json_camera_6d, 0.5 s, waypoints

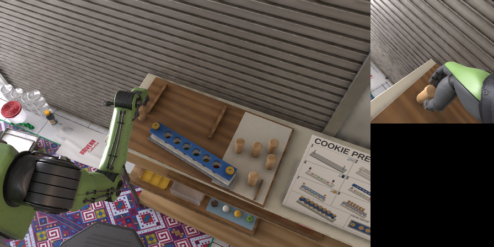R -184 -63 1373, 4 52 85, 19 -84 51, 45, tips 15 17 124, 24 77 125, 7 77 125, -10 40 66. Base. Camera 1210, -4 -52 -85
{"arm": {"position": [-0.184, -0.063, 1.373], "rotation": [-0.981, -0.141, 0.135, 0.191, -0.839, 0.509], "gripper": 0.045, "thumb": [0.015, 0.017, 0.124], "index": [0.024, 0.077, 0.125], "middle": [0.007, 0.077, 0.125], "ring": [-0.010, 0.040, 0.066]}, "base": [0.000, 0.000, 0.000]}

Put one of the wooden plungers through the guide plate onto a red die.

{"arm": {"position": [-0.183, -0.062, 1.374], "rotation": [-0.981, -0.141, 0.134, 0.190, -0.840, 0.508], "gripper": 0.035, "thumb": [0.015, 0.022, 0.124], "index": [0.024, 0.071, 0.125], "middle": [0.007, 0.071, 0.125], "ring": [-0.010, 0.040, 0.065]}, "base": [0.000, 0.000, 0.000]}
